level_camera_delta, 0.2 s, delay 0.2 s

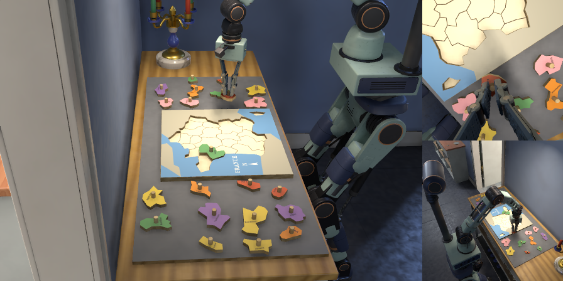R 84 753 1461, 0 100 0, -97 0 24, 10. Base. Camera 1650, 2 55 83, 100 -3 0

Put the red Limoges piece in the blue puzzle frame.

R499496441500577500490
